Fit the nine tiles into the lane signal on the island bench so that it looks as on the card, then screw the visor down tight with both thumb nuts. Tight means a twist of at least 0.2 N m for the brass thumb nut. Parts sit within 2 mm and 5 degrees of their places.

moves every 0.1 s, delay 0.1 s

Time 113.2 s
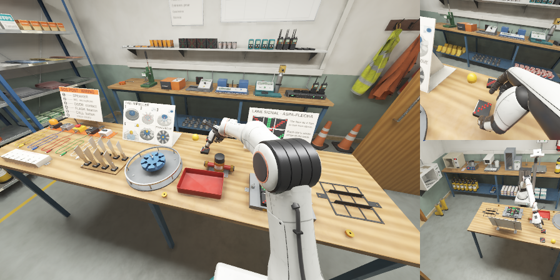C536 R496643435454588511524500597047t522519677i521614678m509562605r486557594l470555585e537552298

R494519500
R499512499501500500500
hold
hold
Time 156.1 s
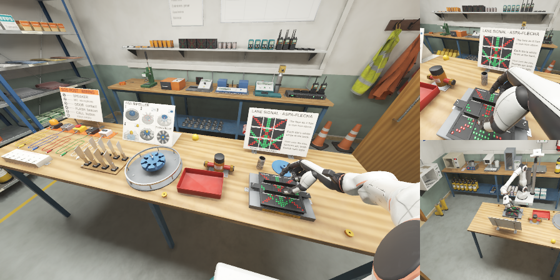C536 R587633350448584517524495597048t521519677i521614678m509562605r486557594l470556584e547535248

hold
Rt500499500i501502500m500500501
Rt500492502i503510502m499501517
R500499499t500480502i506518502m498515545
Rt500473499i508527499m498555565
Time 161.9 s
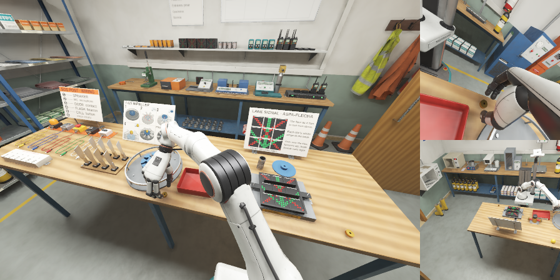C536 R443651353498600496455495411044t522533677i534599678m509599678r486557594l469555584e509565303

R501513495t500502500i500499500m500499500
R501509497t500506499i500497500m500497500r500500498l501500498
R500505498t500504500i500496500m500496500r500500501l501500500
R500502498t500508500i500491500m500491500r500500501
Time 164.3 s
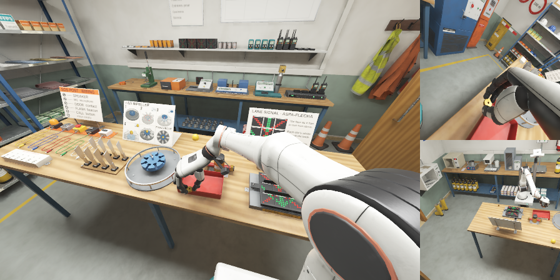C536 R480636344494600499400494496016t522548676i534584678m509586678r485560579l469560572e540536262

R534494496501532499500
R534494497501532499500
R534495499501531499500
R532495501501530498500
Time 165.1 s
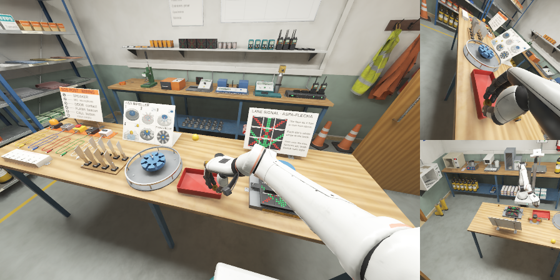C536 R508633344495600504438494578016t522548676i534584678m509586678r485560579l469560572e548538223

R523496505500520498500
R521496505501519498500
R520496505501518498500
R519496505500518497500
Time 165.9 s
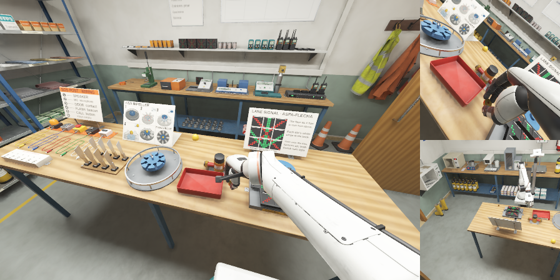C536 R526630348498600505493495600016t522548676i534584678m509586678r485560579l469560572e550541213

R525496509500521498500
R530496511500524497500
R534497513500526497500
R540500515500529497500
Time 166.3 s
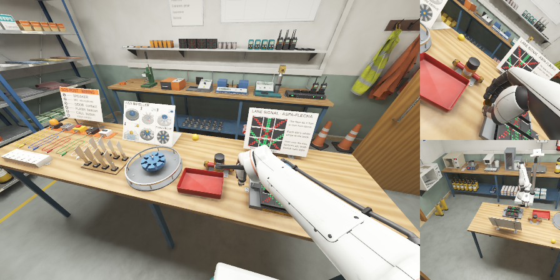C536 R538629352499600505527495596016t522548676i534584678m509586678r485560579l469560572e549540216

R542505516500529497500
R535513514500524498500
R525519510500516498500
R514518505500508497500
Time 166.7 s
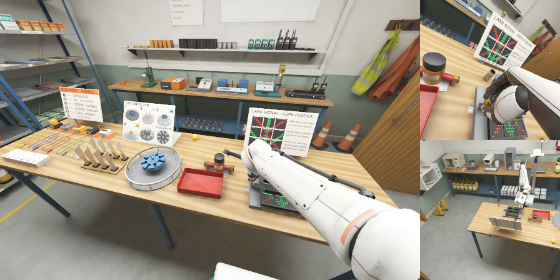C536 R553634357501600505561496579016t522548676i534584678m509586678r485560579l469560572e547537227

R505514502
R501507501
Rt500508498i498496499m500495498r500501500
R500499500
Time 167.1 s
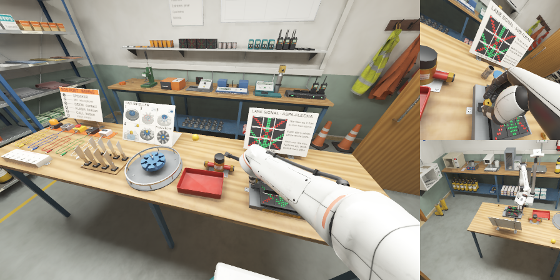C536 R555639358503600504564495576016t522548676i534584678m509586678r485560579l469560572e546536232

hold
Rt500509498
hold
R501500500
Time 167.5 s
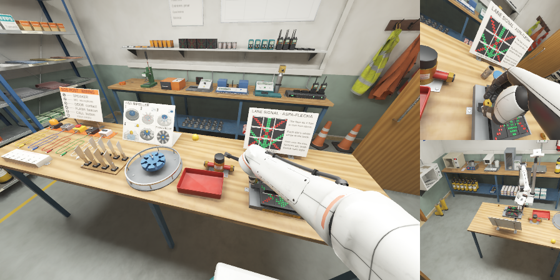C536 R555639358503600504564494576017t522547676i533585678m509586678r486561579l469560572e546536232

hold
R500500500
hold
hold
R501499500
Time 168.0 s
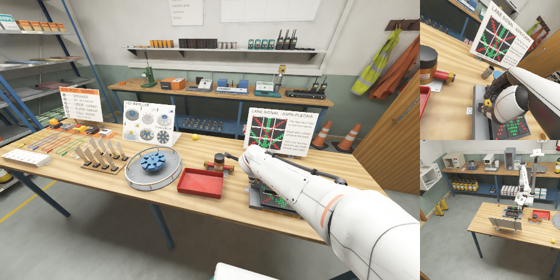C536 R555639358504600504564494576017t522547676i533585678m509586678r486561579l469560572e546536233

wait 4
R500501499
R499503498
R499504498
R500504499
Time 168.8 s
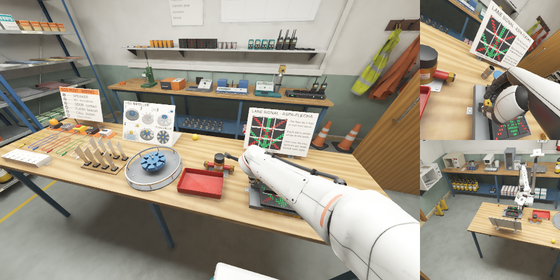C536 R555640358503600504564494576017t522547676i533585678m509586678r486561579l469560572e546536233

R501504500
R501504499
R501503499
R501504500
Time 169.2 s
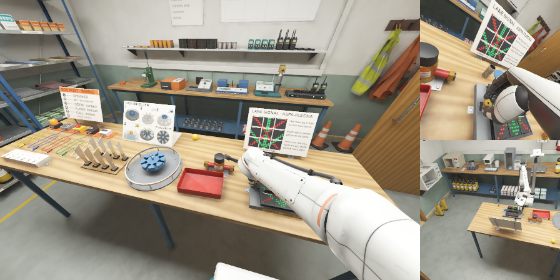C536 R555642358504600504564494576017t522547676i533585678m509586678r486561579l469560572e546536234

hold
hold
R500499499t500511497
Rt500510497i500497499
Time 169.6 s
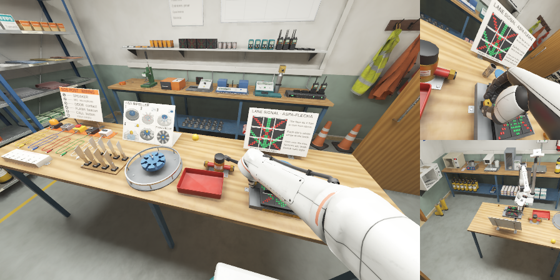C536 R555643358503600504564495576017t522547677i533585678m509586678r486561579l469560572e546535235

Rt500511497i500496499
R501500500
R501502499m500494498
R501502499499500500500
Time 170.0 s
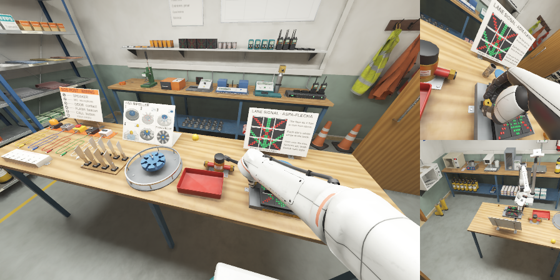C536 R555643358503600504564494576016t522548676i534585678m509586678r486561579l469560572e546535234

R501502500499503500500
R501502500500519500500
R501501500500535500500t501514496i498494498m499493498
R501501501500545499500t501516495i498493498m499492497
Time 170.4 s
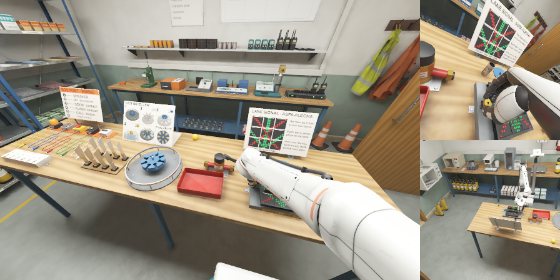C536 R555644358503600504573495568016t522548676i534585678m509586678r486561579l469560572e546535238

R501501501499548499500
R501501501499551499500t501517495
R501501501499554500500
R501502500499556500500
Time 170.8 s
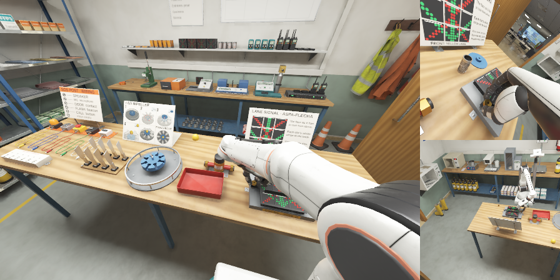C536 R555644358505600501600495504016t522548676i534584678m509585678r486561579l469560572e541536261

R501502500499557500500
R502502500498557500500
R502502500499556501500
R502502499500557501500t501515495
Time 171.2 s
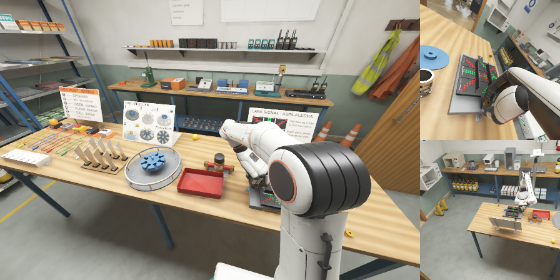C536 R555644358505600497568495427015t522548676i534584678m508585678r486561579l469560572e539544286

R502502499500558501500
R501501499499557501500
R501501498500554502500
R501501498501552502500
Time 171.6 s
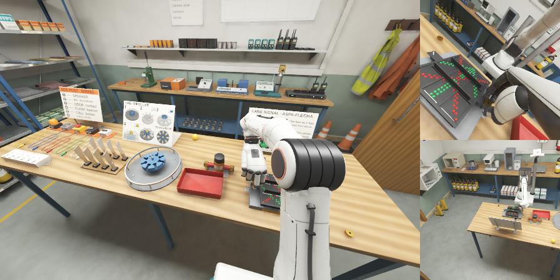C536 R556644359501600494488495401015t522548676i534585678m508585678r486561579l469560572e547551297

R501501497501550501500t500514496m500494498
R500500498501535501500t500507498i499497499m500497499
R500499498t501500500i500501500m500501500
R499498499501488502500t500499500m500501500
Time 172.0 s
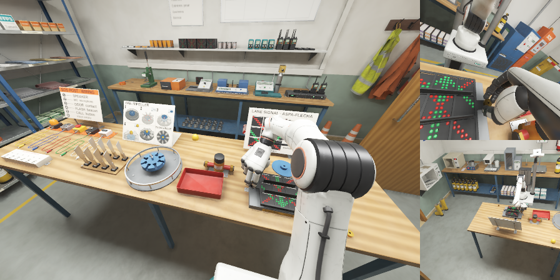C536 R556644358498600495429495430016t522548676i534585678m508585678r486561579l469560572e555549294

R499498499501466501500t500499500i500502500m500502500
R498498500500454500500t500499500i500503500m500502500
R498499500500448500500t500497500i500504500m500504500
R498500500499446500500t499490500i500510500m500510500r500497504l501498505
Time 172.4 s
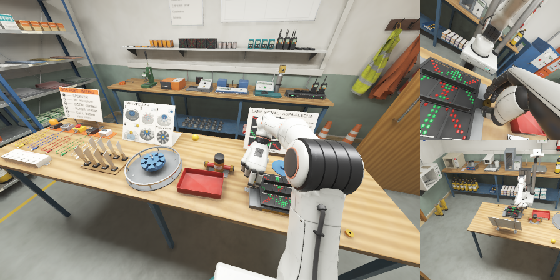C536 R556643358498600496462495407021t522545676i534587678m508588678r486561579l469560572e551550296

R498499499499444499500t499490500r500497509l500498504
R499499499499444498500t499494500r500498506l501497508
R499499498500443499500r500499503l500499505
R499499498500444499500r500500503l500501504
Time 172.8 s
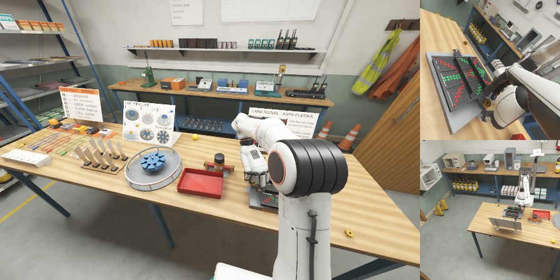C536 R555643358501600495543495410040t521535676i534597678m508597678r486558587l469557577e542547292

R500498498500443499500l501500502
R500498498500444499500r500500503l501500502
R500498497501444499500r500500503
R500498497501446500500r500500503l500499502
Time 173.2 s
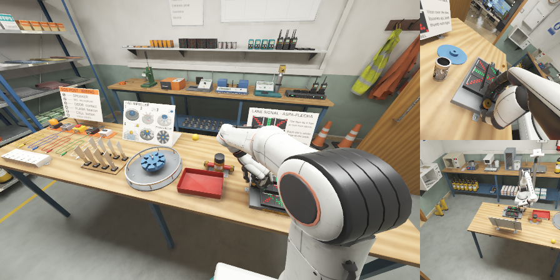C536 R555644358504600498596495473040t521536676i534597678m508598678r486558590l469557582e539538272

R500499497501449500500r500500503
R500500498501452500500t500505500i500494500m501495500l501499502
R500501498501455501500t500511500i500488500m501489500
R501500498501465501500t500511500i500487500m500488500
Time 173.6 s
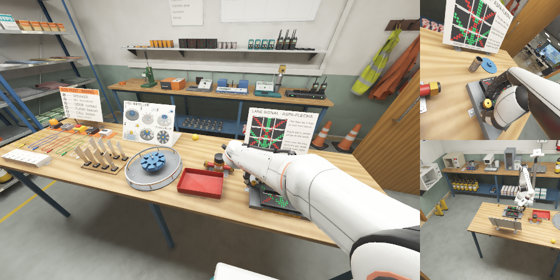C536 R555644358505600501587495549038t521537676i534596678m509597678r486557593l469556584e545535247

R501498498502483500500t500509500i500494500m500495500
R500498499502495500500t500503500m500495500
Rt500503499i499496499m500498499r500500499l500500499
Rt501509496i498492497m499494497r500500496l500500496
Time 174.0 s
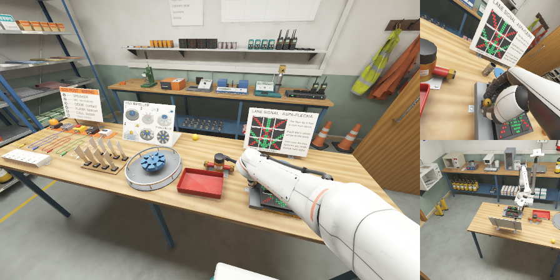C536 R555644358504600503566495575019t521546677i534586679m509587678r486558594l470556585e546535236

R501500500500508500500l501501496
R500499500500526500500t501511497i499492498m500493498r500500496l501501496
R500499500500540500500t501512497i499492498r500500496l501501496
R500499501500547500500t501514497i499491498m500494498r500500496
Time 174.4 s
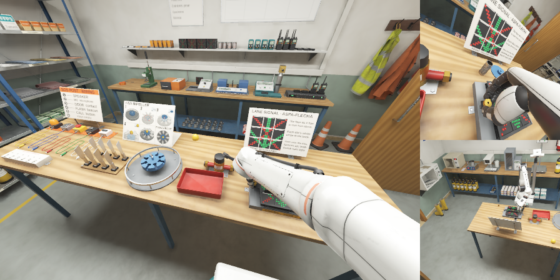C536 R555644358504600503579495562016t521547676i534584678m508584677r486557590l470556581e545535241

R500499501500550499500t502517495i498490497m500493497r500501496l500501497
R500499501499554499500i498491497r500501496l500501497
R500500501499555500500t502515495i498492497r500501496l500501497
R501500501499555501500t502514496m499494497r499501496l500501497
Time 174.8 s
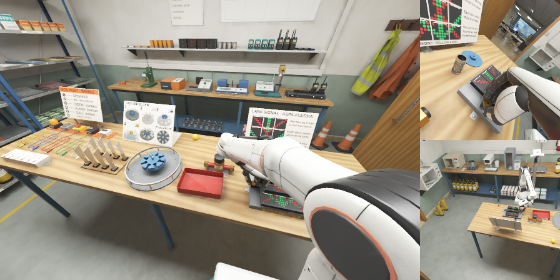C536 R555644358506600501599494490015t521547676i534583678m509584678r486558584l470558576e540537265

R501500501499556501500l500501497
R501500501499556501500r499502498l500501498
R501500501499556501500t502515496
R502500500499557501500i498491497r500502499
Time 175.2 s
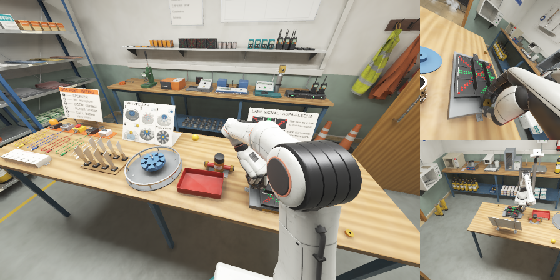C536 R555644358504600497559495419015t521547676i534584678m508584677r486559580l469559573e540545288

R502500499500555501500
R502499499501554501500
R502499499501553502500
R501499498501550502500
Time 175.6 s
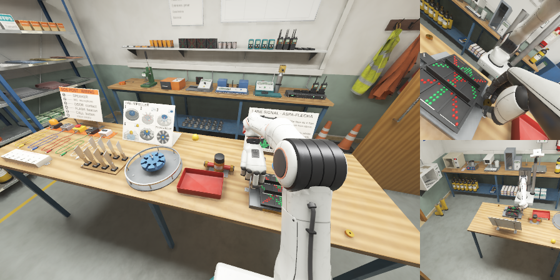C536 R556644358501600495478495403015t521548676i535584678m508584677r486561580l469559572e549551297

R501499498501542502500t501509497i498494498m500496498
R500498499501523502500t500502500i500499500m500499500
R500497499501502502500t500499500i500501500m500501500
R500497499502477501500i500502500m500502500
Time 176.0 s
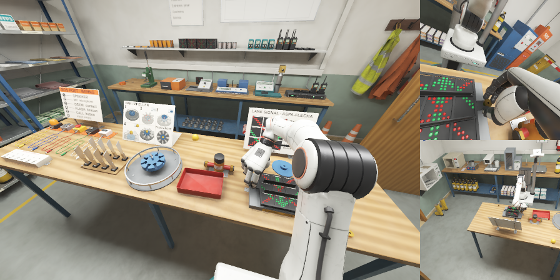C536 R556644358497600495428494431016t521546676i534584678m508584677r486561580l469559572e555549294

R499498500501459501500t500499500i500502500m500502500
R498498500500450500500t500498500i500503500m500503500
R498500500500447500500t500494500i500508500m500507500r500499502l500499502
R498500499500444499500t500490499i500512499m500511500r500498506l501496504
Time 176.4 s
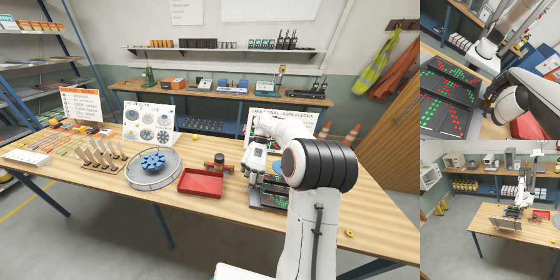C536 R556643358498600495471495404021t521544677i535587679m508587678r486561580l469559572e550550297

R499499499499444499500t500493500i499510499m501508500r500498505l500499506
R499499499499443499500i499504500r500498509l501499504
R500499499500444499500l500501505
R500498498500444499500r500499507
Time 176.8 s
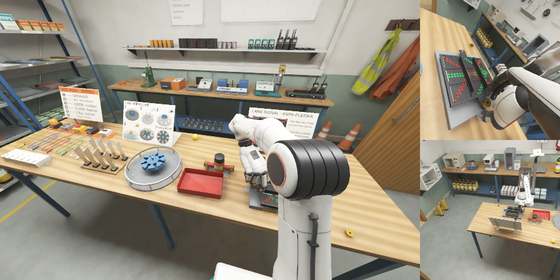C536 R555644358501600496553495415041t521535676i534598678m509597677r486558587l469557578e541546290

R500498498500444499500i500499500r500500503l500500502
R500498498500444499500r500500502l501500502
R500498497501445500500
R501499497501446500500r500500501l501500502
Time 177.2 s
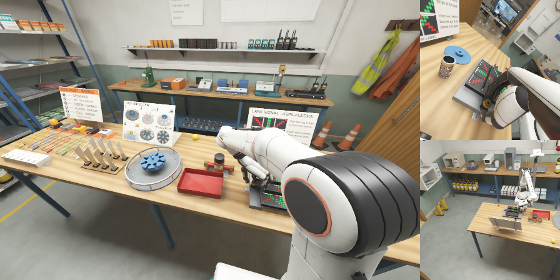C536 R555644358505600498598495483040t521535677i534597678m509597677r486557593l469557582e539538269

R501500497501450500500t500503500i500497500m500498500l501498502
R500501497501454500500t500509500i500491500m500492500
R500500497501458501500t500512500i500488500m500489500
R501499498502473501500t500511500i500492500m500489500
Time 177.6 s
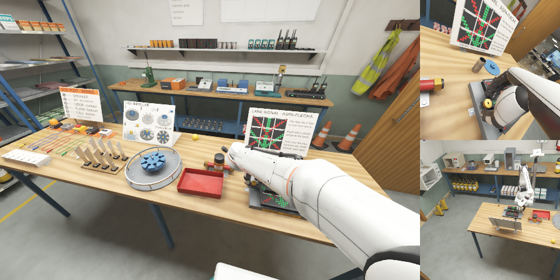C536 R555644358505600501582495556034t521539677i534594678m509594678r486557594l470555584e545535244

R501499499502490500500t501504499i499498499m500499500r500500499
Rt501508497i499496498m499498498r500500496l500501497
Rt501513495i499493497m499496497l501500496
R501499500501502500500t501509497i499495498m500496498r500500496l501501496
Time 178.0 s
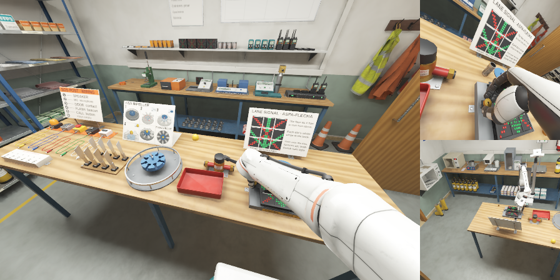C536 R555644358504600503567495574019t521547676i533587678m509587677r486557593l470555584e546535236

R501499501500516500500t501509498i499495499r500500496l501501496
R500499501500534500500i499495499r500500496
R500499501500545500500t501512497i499494499m500496499r500501496l500501497
R500499501500549499500t501514496i499493498r500501496l500501497
